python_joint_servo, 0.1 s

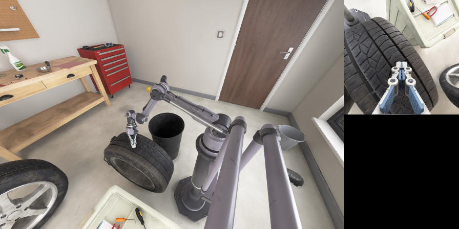R joints 2 73 146 25 103 31, 507 76 680, -22 42 -88, 54 81 25, 0. Camera 37 403 1396, 33 -69 -64, -90 -43 0
arm.servo_j([0.042, 1.280, 2.555, 0.434, 1.805, 0.541])
arm.gripper.move(0.000)

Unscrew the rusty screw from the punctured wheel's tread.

arm.servo_j([0.048, 1.261, 2.574, 0.449, 1.775, 0.590])
arm.gripper.move(0.013)
